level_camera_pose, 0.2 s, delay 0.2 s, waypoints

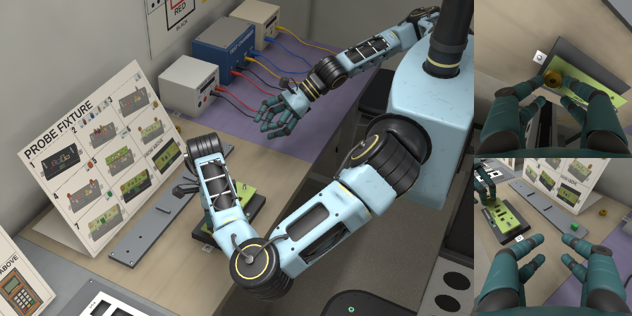R 73 967 1198, -77 57 -29, -36 0 93, 25, tips 19 -20 131, 19 20 131, -19 21 131, -19 -21 131. L -37 1012 905, 14 99 1, -4 0 100, 23, tips 19 20 131, 19 -20 131, -19 -19 131, -19 20 131. Base. Camera 1080, 0 67 74, 100 0 0
R518742549423557471464500593025t500500500i500500500m500500500r500500500 L491753476514599501496500600023t500500500i500500500m500500500r500500500 B500500500

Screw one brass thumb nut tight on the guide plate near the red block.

R518742550423557471465500594024 L490754475513599496526500597015t500492498i500510497m500511497r500491497 B500499500
